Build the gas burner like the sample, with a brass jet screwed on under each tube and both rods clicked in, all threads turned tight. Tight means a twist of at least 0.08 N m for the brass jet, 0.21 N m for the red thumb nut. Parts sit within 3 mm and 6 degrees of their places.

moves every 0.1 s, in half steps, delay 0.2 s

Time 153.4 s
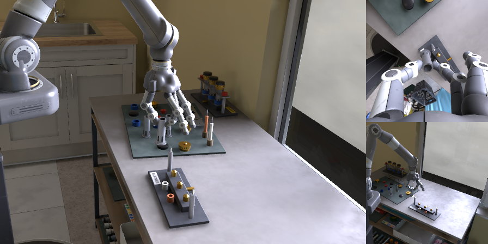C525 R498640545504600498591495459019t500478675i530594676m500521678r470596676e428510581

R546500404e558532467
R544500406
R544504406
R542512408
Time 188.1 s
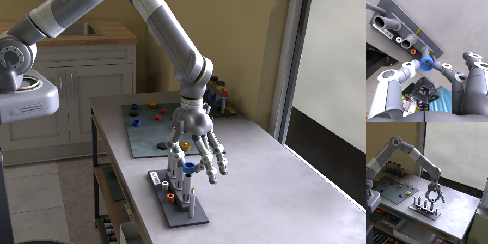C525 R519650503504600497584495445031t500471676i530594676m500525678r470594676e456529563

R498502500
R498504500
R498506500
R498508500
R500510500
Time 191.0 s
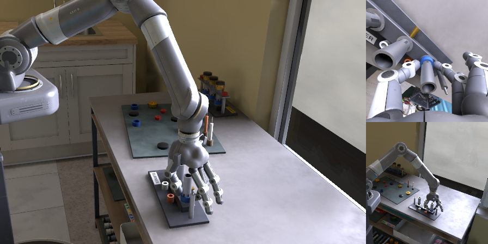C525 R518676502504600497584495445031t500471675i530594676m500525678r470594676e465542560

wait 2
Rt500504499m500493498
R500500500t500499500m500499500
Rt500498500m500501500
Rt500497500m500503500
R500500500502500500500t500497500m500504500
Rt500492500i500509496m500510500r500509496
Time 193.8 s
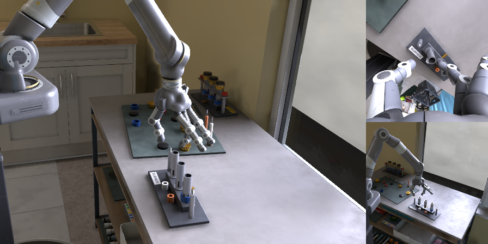C525 R503651544505600498588495452056t500459676i530624657m500538678r470624657e436517584

R464516597500496502500
R464516595500494502500
R464516597500494500500
R466514598502494500500
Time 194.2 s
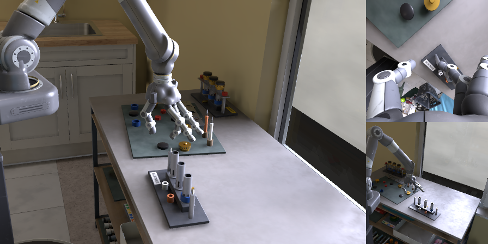C525 R495655566504600498589495455056t500459676i530624657m500538678r470624657e427515593

R464514595502494500500
R464514595500494500500
R464516597500496500500
R464516597500496500500e462512544
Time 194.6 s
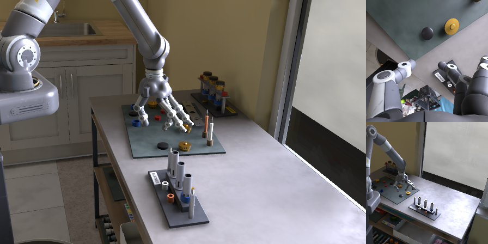C525 R487658587504600498591495459056t500459676i530624657m500538678r470624657e419515601

R464516595502494500500e463514543
R464514595502494500500
R464514595502494500500
R464516597500494500500
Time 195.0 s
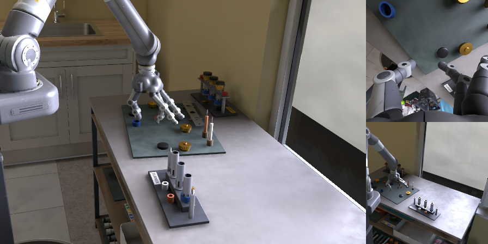C525 R479661609505600498593495463056t500459676i530624657m500538678r470624657e410518611

R464516597500494500500
R464516595500494500500
R467526590502496500500
R471540580502496500500
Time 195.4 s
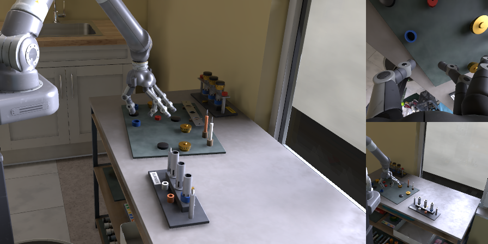C525 R471665630505600498594495467056t500459676i530624657m500538678r470624657e402523620

R478548557
R490546527
R499534506
R502516500
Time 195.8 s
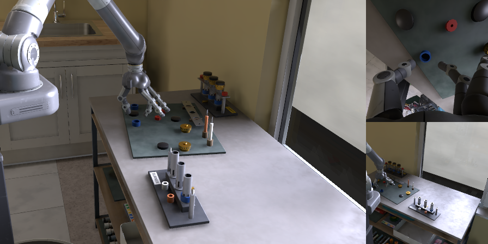C525 R466675643505600498595495468056t500459676i530624657m500538678r470624657e400531627

hold
hold
hold
R500510498t500506500m500495500
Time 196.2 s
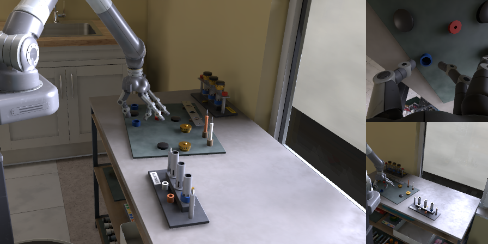C525 R466677643505600499595495468056t500459676i530624657m500538678r470624657e402532628

R500522498
R500524498m500495500
R500520498t500506500m500495500
R500514500t500506500m500495500
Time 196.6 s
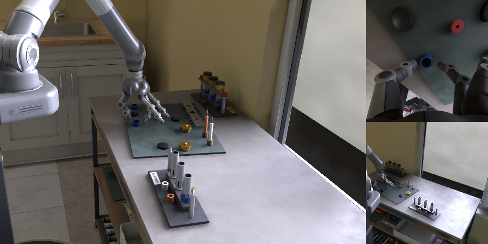C525 R466680643505600499595495469047t500464676i530624657m500534678r470624657e403534629

R500510500t500506500m500495500
R500506500t500506500m500495500
Rt500506500m500495500
Rt500506500m500495500
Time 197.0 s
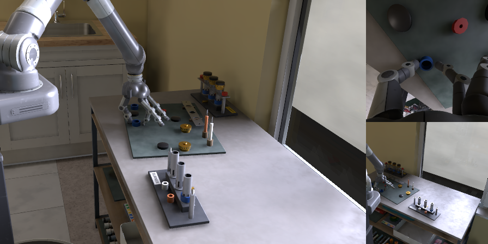C525 R466683643505600499595495468035t500470676i530624657m500528678r470624657e405535629

Rt500502499m500498499
Rt500504498i500499501m500493498r500498502
Rt500507497i500495504m500488496r500496504
R500496498t500509497i500492507m500486495r500493506
R501478496i500492506r500492506e487488496
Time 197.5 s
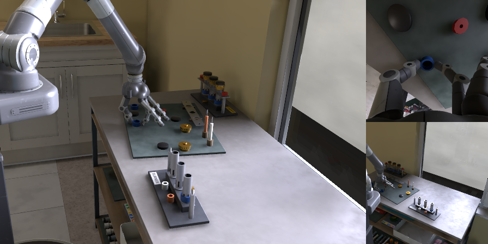C525 R466683643505600499595495468031t500472676i530624658m500527678r470624657e405535629

R504458488i500492506m500486496r500492506
R512450463500498500500t500509497i500492506r500492506
R525452435i500492505r500492505
R534462414i500492505r500492505
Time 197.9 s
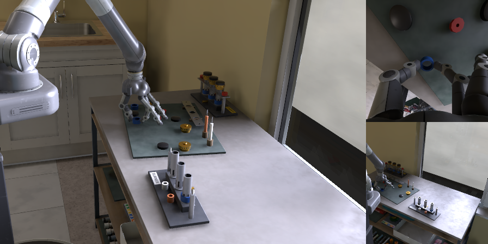C525 R467677641505600499595495469030t500473676i530614666m500526678r470615665e403530626

R537470409i500493505r500492505
R536476407500498502500i500492505r500492505
R536478407i500494503r500492505
R536478405i500500499r500491504
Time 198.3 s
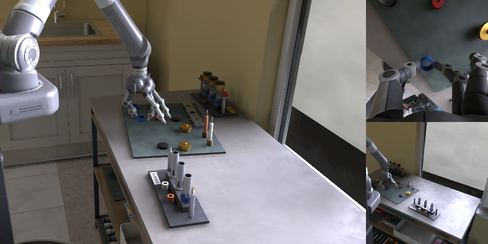C525 R474669622505600499595495469030t500473676i530606671m500526678r470605671e410522615

R536478407i500500499e528484464
R536478407498498500500i500497501r500495502
R538478407i500494503
R538478405i500493503
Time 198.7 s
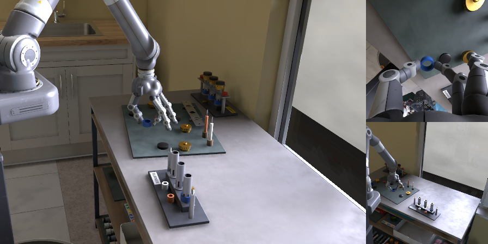C525 R482664601504600500595496470030t500473676i530602673m500526678r470595676e418518606

R536478405
R536478407
R536478407498498500500
R538478407
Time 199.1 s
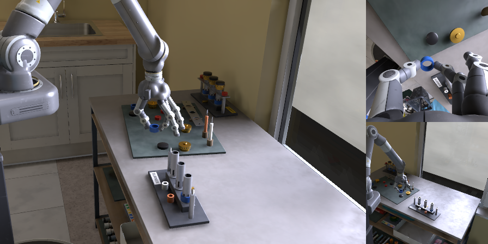C525 R490659580504600499596496471030t500473676i530595676m500526678r470594676e425515595

R538478407
R536478407
R536478407e530504462
R536478407500498500500e532508463
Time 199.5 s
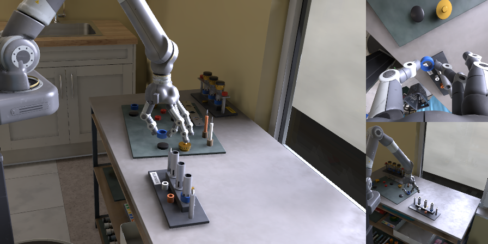C525 R498654560504600499596496472030t500473676i530594676m500526678r470594676e432515586

R536478407e533508461
R536476405e531510459
R536478407e531512457
R535482410e533516457
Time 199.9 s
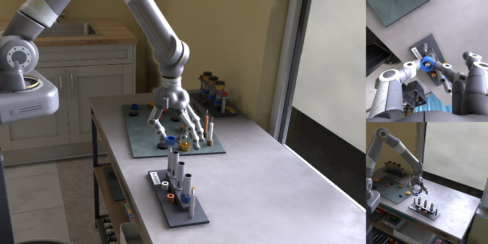C525 R506649539504600499596496473030t500473676i530594676m500526678r470594676e439517577

R531490420498498498500e533518461
R519512448e529520474
R507528481e522518487
R502524498e514512498
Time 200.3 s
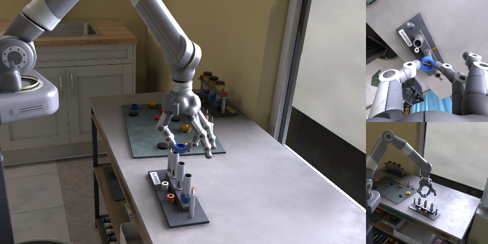C525 R513647520504600499596496474030t500473676i530594676m500526678r470594676e446520569

hold
hold
hold
hold
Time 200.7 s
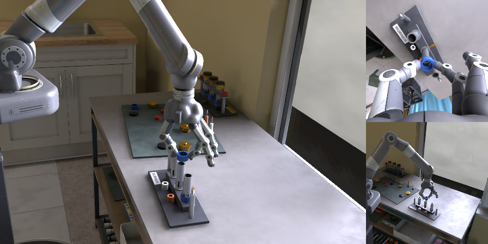C525 R513651519505600499596495474030t500473676i530594676m500526678r470594676e448522569

hold
R498500500
R496504501
R496506501502500500500
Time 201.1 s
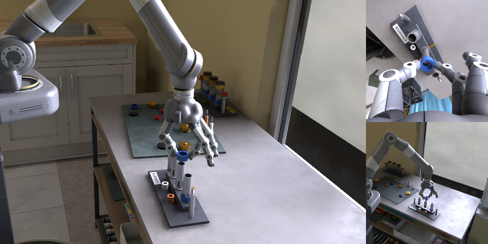C525 R513651519505600498596495474030t500473676i530594676m500526678r470594676e448522569

R498508502
R500510500
R500510500
R500510500
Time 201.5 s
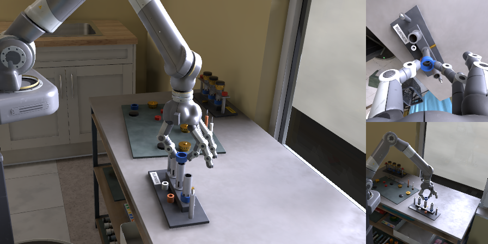C525 R513652519505600499596495474030t500473676i530594676m500526678r470594676e448522568

R500510500
R500510500
R500508502
R500508500
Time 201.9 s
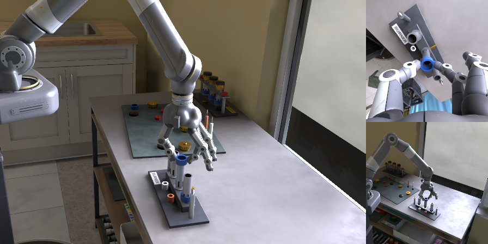C525 R513655519505600499596495474030t500473676i530594676m500526678r470594676e450523568

R500510500
R500508500
hold
hold
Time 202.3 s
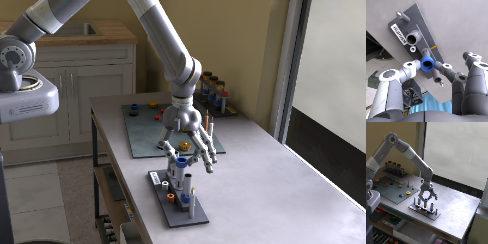C525 R513657520505600499596495474030t500473676i530594676m500526678r470594676e450524568

hold
hold
R500518500
R500538500
R500550500
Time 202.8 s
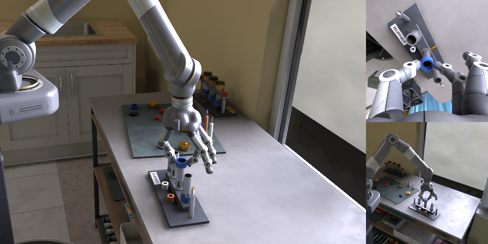C525 R513657520505600499596495474030t500473676i530594676m500526678r470594676e451525567

R500554500
R500552500
R500548500
R500538500
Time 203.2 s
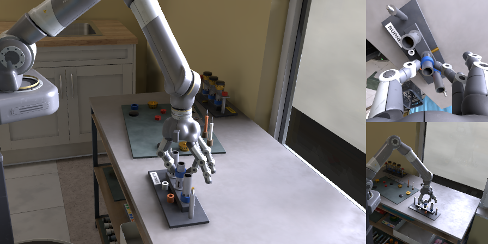C525 R513668520504600499596496474030t500473676i530594676m500526678r470594676e457531566

R498526500
R500512500
hold
hold
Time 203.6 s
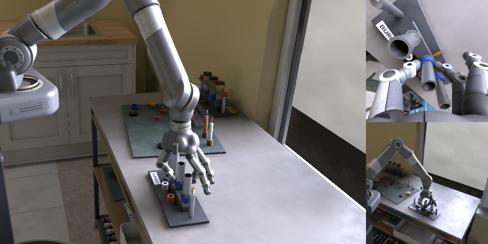C525 R513676519504600499596496474030t500473676i530594676m500526678r470594676e459534564

Rt500506499m500489497
Rt500502499m500496499
R500500500t500499500m500501500
Rt500498500m500502500
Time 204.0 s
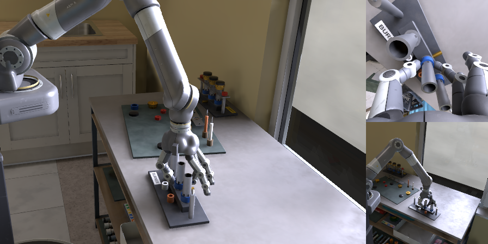C525 R513676519505600499596495474031t500472676i530594676m500527678r470594676e459534564

Rt500497500m500503500
Rt500496500m500504500
Rt500488500i500514493m500511500r500514493
Rt500490500i500517491m500509500r500517491
Rt500492500i500521488r500517490
Ri500518488r500516489
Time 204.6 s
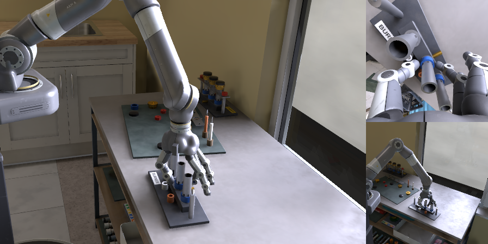C525 R513676519505600499596495474046t500465676i530601673m500534678r470601673e459534564

Ri500513490r500514490
Ri500508493r500511492
R500496500r500506495
R500474500
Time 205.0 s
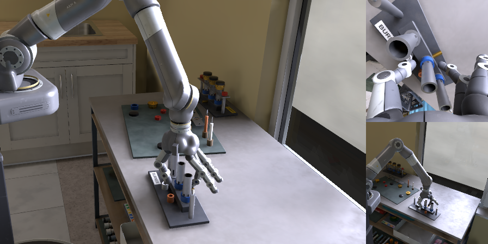C525 R513676519505600499596495474055t500460676i530621660m500538678r470621660e459534564

R500448500
R500420502i500501499r500502498e464462520
R497404504
R490412527
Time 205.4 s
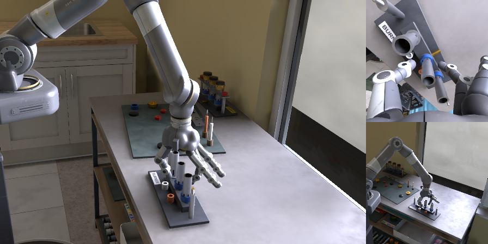C525 R513668519505600499596495474055t500460676i530624657m500538678r470623659e454528566

R481432554500502502500r500503497
R475464581
R470494598500502502500
R466510606500504502500
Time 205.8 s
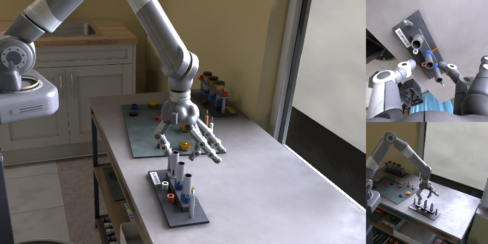C525 R510651527505600499596495473055t500460676i530625657m500538678r470622659e443519574

R467514604
R467512604500502502500
R467512604e463496553
R466512606502504500500e463498553
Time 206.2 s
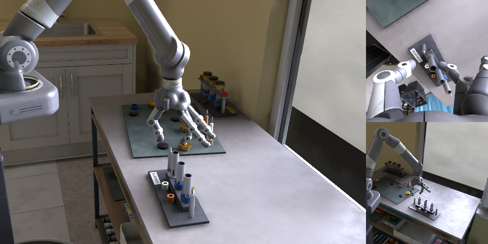C525 R503652550505600498596495471055t500460676i530625657m500538678r470622659e434516585

R466512606
R465514604500502500500
R467514604500502500500
R467512604
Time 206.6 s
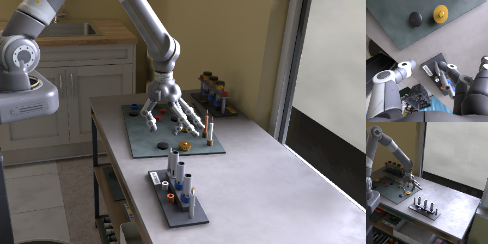C525 R496655574505600499595495469055t500460676i530625657m500538678r470622659e425515596

R467512604500502500500
R467512604500504500500
R467512604
R467512604502502500500
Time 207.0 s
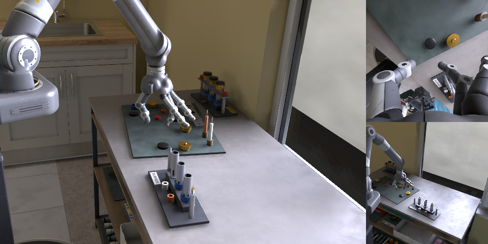C525 R488658596505600498594495467055t500460676i530625657m500538678r470622659e416517606

R467512602502502500500e462522546
R467512604502502500500
R467514604500502500500
R467512604500504500500
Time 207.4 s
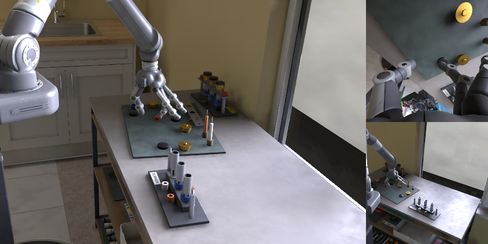C525 R481661619504600498594495465055t500460676i530625657m500538678r470622659e408522617

R467512604
R467512604502502500500
R467512604502502500500
R467512604502502500500
